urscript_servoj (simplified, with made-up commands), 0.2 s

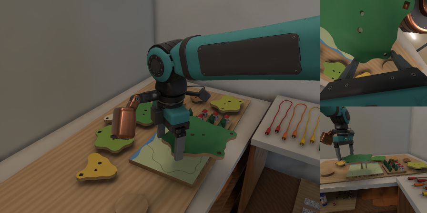R joints -8 -1 109 0 72 -72, 625 83 88, 0 0 -100, -99 16 0, 92. Camera 184 407 503, 73 -49 -49, -56 -83 -1
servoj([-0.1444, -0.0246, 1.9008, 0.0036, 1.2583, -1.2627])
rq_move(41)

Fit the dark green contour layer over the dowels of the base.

servoj([-0.1287, -0.0238, 1.9002, -0.0032, 1.2702, -1.6341])
rq_move(63)
